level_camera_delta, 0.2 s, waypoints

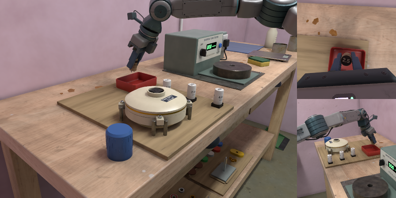R -52 238 885, -41 89 23, 50 1 87, 26. Camera 334, 1 39 92, 100 -2 0

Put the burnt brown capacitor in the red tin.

R500544498499499499490
